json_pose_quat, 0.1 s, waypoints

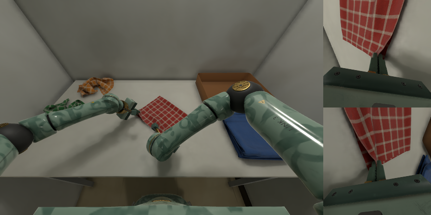R 390 -62 27, 48 -32 -82, 58 -59 56, 2. L 571 150 30, 42 -39 -82, -60 55 -58, 2. Base. Head 0 49. Camera 152 0 552, 66 0 -75, 0 -100 0
{"right": {"position": [0.390, -0.062, 0.027], "rotation": [0.251, 0.877, 0.376, 0.164], "gripper": 0.002}, "left": {"position": [0.571, 0.150, 0.030], "rotation": [0.119, -0.384, 0.872, -0.278], "gripper": 0.002}, "base": [0.000, 0.000, 0.000], "head": [-0.001, 0.850]}

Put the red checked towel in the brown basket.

{"right": {"position": [0.382, -0.057, 0.027], "rotation": [0.267, 0.873, 0.381, 0.148], "gripper": 0.001}, "left": {"position": [0.568, 0.152, 0.028], "rotation": [0.122, -0.382, 0.868, -0.291], "gripper": 0.001}, "head": [0.003, 0.851]}
